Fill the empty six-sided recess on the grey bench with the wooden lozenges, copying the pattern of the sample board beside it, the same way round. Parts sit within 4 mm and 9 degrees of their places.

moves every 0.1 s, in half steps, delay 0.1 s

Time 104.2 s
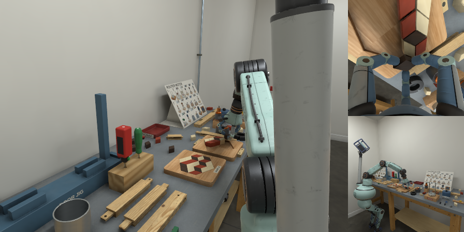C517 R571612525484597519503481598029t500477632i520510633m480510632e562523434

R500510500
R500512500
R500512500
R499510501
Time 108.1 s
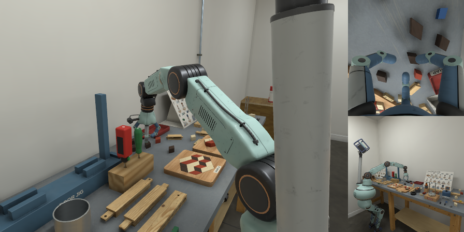C517 R462608502495599510488490599045t500469632i526515632m474515632e507531423

R448520488
R465524492
R477524496499498501500
R489518500
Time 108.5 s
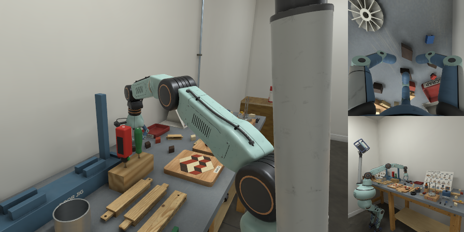C517 R451613500496600509487491599045t500469632i526515632m474515632e502539424

R494514500500500500500
hold
R500502500
hold
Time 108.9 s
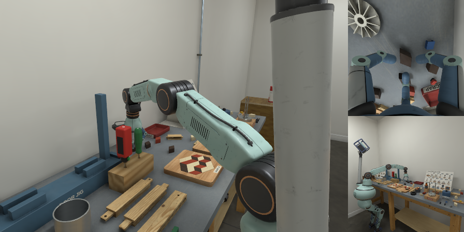C517 R450615500496600509487491599045t500469632i526515632m474515632e502540424

hold
R501512501
R501522501
R500520500
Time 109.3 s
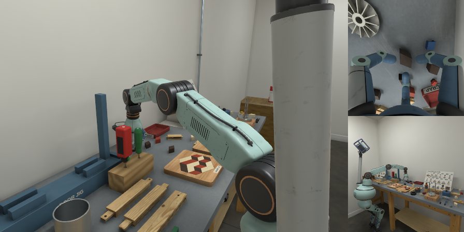C517 R450618500496600509487491599045t500469632i526515632m474515632e501541424

R500512500
hold
hold
hold
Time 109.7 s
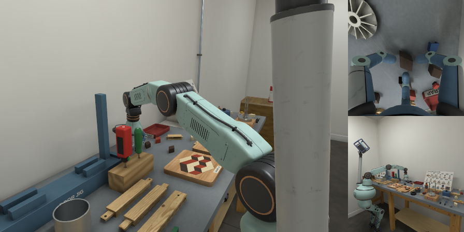C517 R450619500496600509487491599045t500469632i526515632m474515632e501541425

Rt500503500i496498500m504498500
hold
Rt500505500i496498500m504498500
Rt500505500i496497500m504498500
Ri496497500m504498500
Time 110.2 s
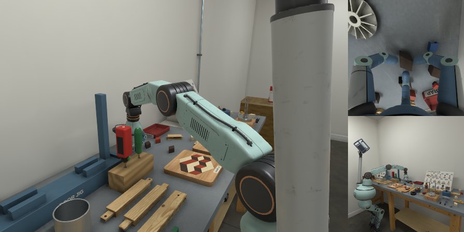C517 R450619500496600509487491599035t500475632i522513632m478512632e501541425

Rt500503500i496497500m504498500
Rt500503500i496498500m504498500
Rt500500501i498499500m504498500
Rt500500499i498499499m502499499
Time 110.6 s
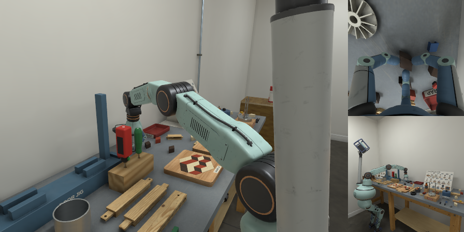C517 R450619500496600509487491599029t500477633i519511633m481511633e501541425

Rt500501499i497498498m503499498
R500494500
R500482500t500501499
R504468502
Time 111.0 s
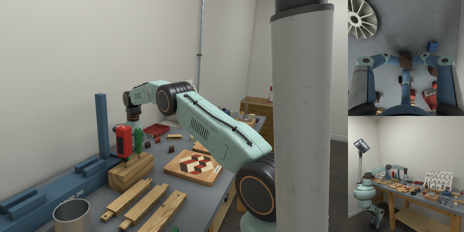C517 R450617500496600509487491599028t500476632i519510633m481510633e502541424

R514458500500496500500
R530454502500492500500
R548456504500486500500
R571466505500478500500
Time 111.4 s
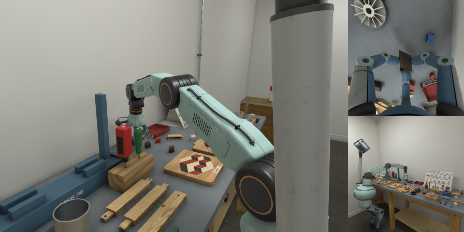C517 R457608501495599509481490598028t500476632i519510633m481510633e505532423

R592478507500472500500
R606486508500470500500
R610494509499470499500
R607498509499468499500
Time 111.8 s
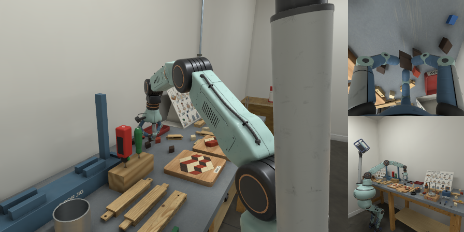C517 R478605503493599508460490591028t500476632i519510633m481510633e516519422

R607500509500468500500m502499498
R607500509500468500500
R607500509500468500500
R607500509499468499500
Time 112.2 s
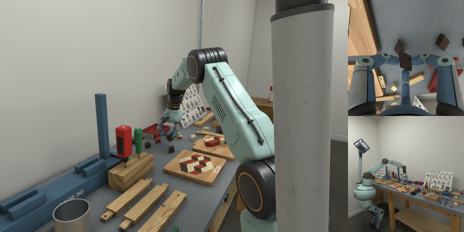C517 R504605505490599506437489577028t500476632i519510633m481510632e527513422

R607500509500470497500
R609500508501468499500
R609500508500468500500
R600500507499470499500
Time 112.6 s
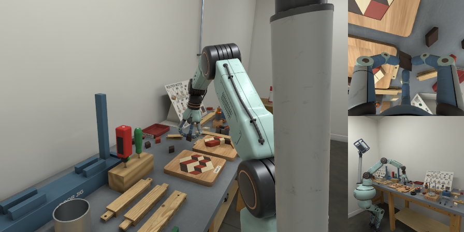C517 R525605507490599505422489562028t500476632i519510633m481510632e537511423

R587504508499474499500
R572508506501480499500
R555510503501484499500
R538510503500488500500m502499499
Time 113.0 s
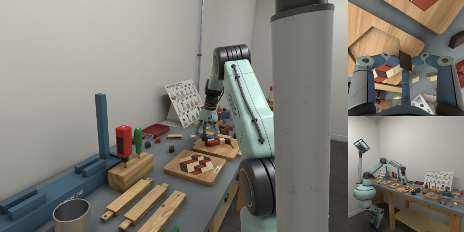C517 R541606508489599503413489548028t500476632i519510633m481510632e545512426

R523512504500494500500
R513512502
R506508500
hold
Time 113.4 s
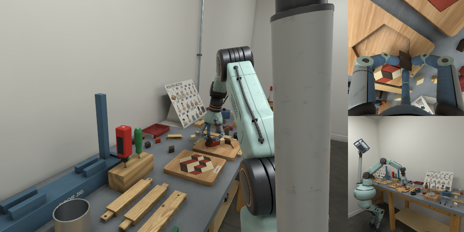C517 R545609508489599503412489546028t500476632i519510633m481510632e546513427

Ri497498498
R500500500
hold
Ri498499499m502500500
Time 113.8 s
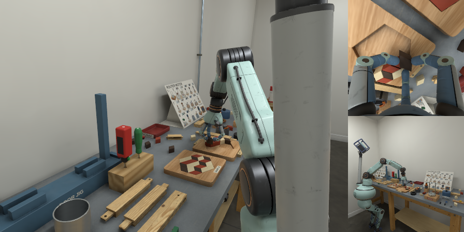C517 R545609508489599503412489546028t500476632i519510632m481510632e546513427

R499502499499498499500
R496506498497498497500
R496510498497498497500m502500499
R499512501i498498499
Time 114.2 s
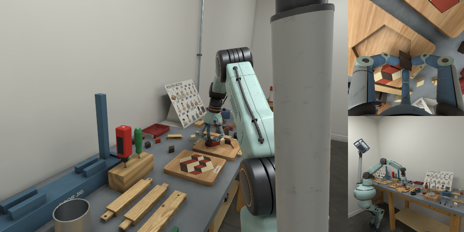C517 R544610508491600501411491545028t500476632i519510632m481510633e546514427

R500512500
R500510500
R500510500
R500512500
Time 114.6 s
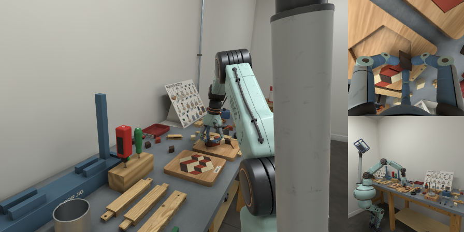C517 R544612508491600501411492545028t500476632i519510632m481510632e546515428

R500512500
R500510503
R500508506
R500506503
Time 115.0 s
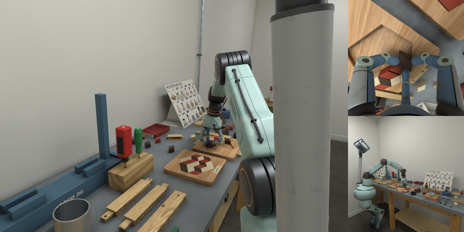C517 R544615509491600501411491545028t500476632i519510632m481510632e546517429

hold
R500500500
hold
Rt500501500
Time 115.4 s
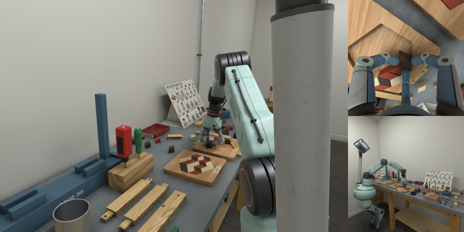C517 R544615509491600501411491545028t500476632i519510633m481510632e546517429

Ri499499500m501500500
R500502500t500499500i501500500m499500500
Rt500497500i503502500m497502500
Rt500494500i505503500m495503500
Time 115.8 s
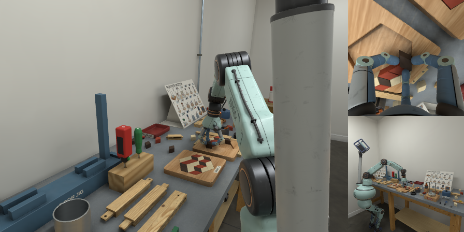C517 R544615509491600501411491545030t500475632i520510633m481510632e546517429

R500494500t500494500i506504500m491506501
R499484499i505504500m491506501
R493458493500498500500t500499500m495503501
R485434484500496500500m499501500
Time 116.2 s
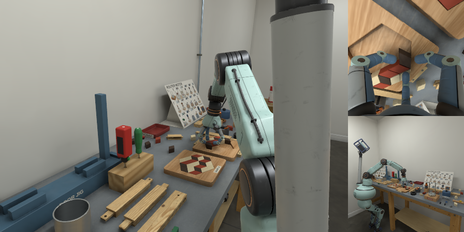C517 R543609508491600501411491544046t500469632i526515633m472516633e545515428

R471424469500492500500m501500500
R456428453500488497500
R442442442500484497500
R431454430499480496500
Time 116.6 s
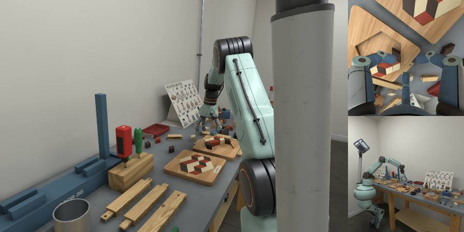C517 R535596499492600501407492537046t500470632i527515633m473516633e541503417

R429472427499478496500
R429484427500480497500
R429492424500480497500
R429496424499480496500
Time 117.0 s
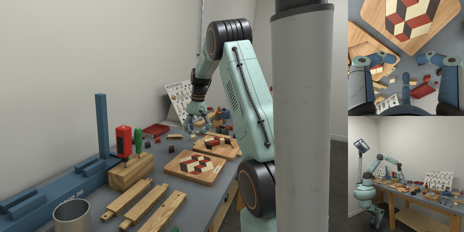C517 R519592483495600501403495522046t500470632i527515633m473516633e534494403

R429498424499480496500
R427500426499478496500
R430500426499478496500
R430500426499480496500
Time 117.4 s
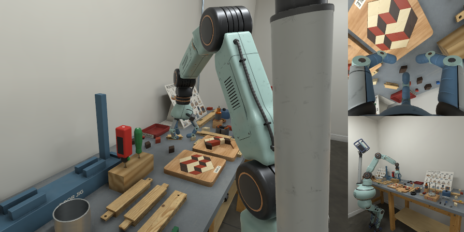C517 R504592466499600501400499506046t500470632i527515633m473516633e529490393

R440500436499486499500
R452500452499490499500
R471500469
R484500483
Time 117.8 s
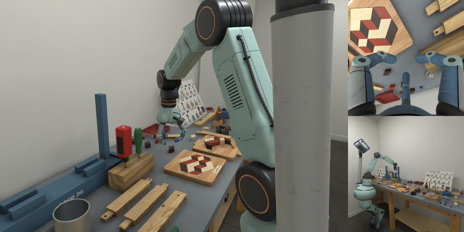C517 R494592455501600501400501498046t500470632i527515633m473516633e527488386

hold
R499500499499500501500
hold
hold
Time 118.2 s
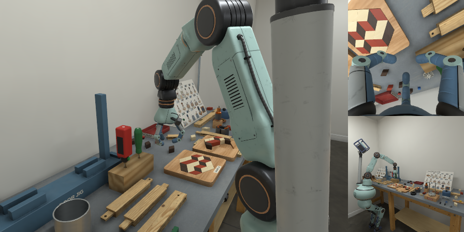C517 R493592454500600500400500498046t500470632i527515633m473516633e527488386

B498498500
B493494500
B485487500
B477481500
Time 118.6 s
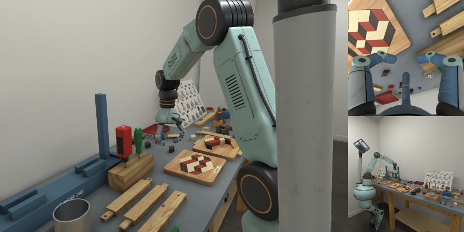C517 R496592455501600500400501498046t500470632i527515633m473516633e531488387

B471475500
B467470500
B463467500
R501500501 B461467500
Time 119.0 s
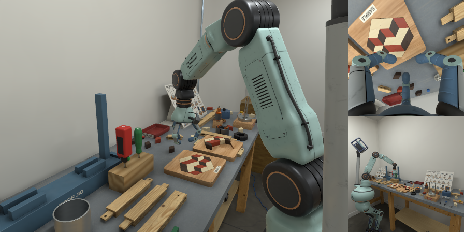C517 R518592460500600500400500498046t500470632i527515633m473516633e549488392

B462467500
B464469501
B469473501
B474477500
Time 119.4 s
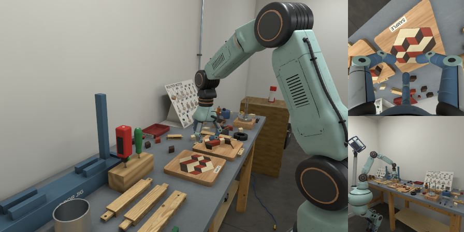C517 R535591464500600500400500498046t500470632i527515633m473516633e569488396

B481483500
B489490500
hold
B500497500
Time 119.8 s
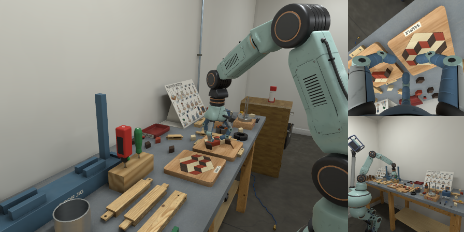C517 R543591466500600500400500498046t500470632i527515633m473516633e577488398

B500494500
B499488500
B498483500
B497479500
